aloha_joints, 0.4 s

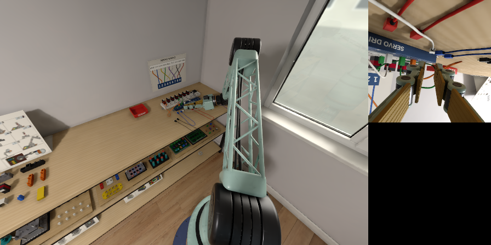R joints 50 65 89 78 74 27, 808 -439 55, 68 65 -34, -69 73 0, 20. Torso joints 166. Base. Camera 46 160 752, 59 -44 -68, -60 -80 0
[0.876, 1.142, 1.547, 1.359, 1.285, 0.473, 0.11, 0.166, 0.000, 0.000, 0.000]

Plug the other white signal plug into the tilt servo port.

[0.860, 1.178, 1.522, 1.361, 1.283, 0.463, 0.11, 0.166, 0.000, 0.000, 0.000]
